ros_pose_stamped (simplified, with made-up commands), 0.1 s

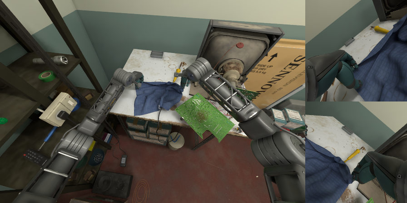R 714 -107 837, 0 0 -100, 100 1 0, 0, tips 14 40 124, 22 50 125, 4 48 125, -13 47 121. L 746 171 770, 16 -3 -99, -97 18 -16, 40, tips 15 -19 125, 21 -74 125, 3 -75 126, -13 -75 121. Base. Head 8 55. Camera 232 10 1320, 57 8 -82, 14 -99 0
right_pose: {position: {x: 0.7143, y: -0.1067, z: 0.8372}, orientation: {x: -0.705, y: -0.709, z: 0.003, w: 0.000}}
right_gripper: {position: 0.0000}
right_thumb: {thumb_x: 0.0141, thumb_y: 0.0398, thumb_z: 0.1242}
right_index: {index_x: 0.0216, index_y: 0.0495, index_z: 0.1254}
right_middle: {middle_x: 0.0038, middle_y: 0.0481, middle_z: 0.1250}
right_ring: {ring_x: -0.0125, ring_y: 0.0467, ring_z: 0.1212}
left_pose: {position: {x: 0.7457, y: 0.1711, z: 0.7703}, orientation: {x: -0.636, y: 0.768, z: -0.063, w: 0.053}}
left_gripper: {position: 0.0405}
left_thumb: {thumb_x: 0.0146, thumb_y: -0.0189, thumb_z: 0.1246}
left_index: {index_x: 0.0213, index_y: -0.0739, index_z: 0.1251}
left_middle: {middle_x: 0.0034, middle_y: -0.0749, middle_z: 0.1258}
left_ring: {ring_x: -0.0127, ring_y: -0.0746, ring_z: 0.1214}
base: {forward: 0.0000, left: 0.0000, turn_left: 0.000}
head: {pan: 0.140, tilt: 0.960}

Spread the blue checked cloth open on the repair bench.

right_pose: {position: {x: 0.7134, y: -0.1065, z: 0.8369}, orientation: {x: -0.705, y: -0.709, z: 0.003, w: 0.001}}
right_thumb: {thumb_x: 0.0219, thumb_y: 0.0830, thumb_z: 0.0970}
right_index: {index_x: 0.0175, index_y: 0.0214, index_z: 0.1095}
right_middle: {middle_x: 0.0055, middle_y: 0.0346, middle_z: 0.1170}
right_ring: {ring_x: -0.0125, ring_y: 0.0465, ring_z: 0.1211}
left_pose: {position: {x: 0.7449, y: 0.1714, z: 0.7668}, orientation: {x: -0.635, y: 0.768, z: -0.063, w: 0.052}}
left_gripper: {position: 0.0436}
left_thumb: {thumb_x: 0.0155, thumb_y: -0.0157, thumb_z: 0.1243}
left_middle: {middle_x: 0.0033, middle_y: -0.0752, middle_z: 0.1258}
base: {forward: 0.0000, left: -0.0001, turn_left: 0.000}
head: {pan: 0.141, tilt: 0.960}
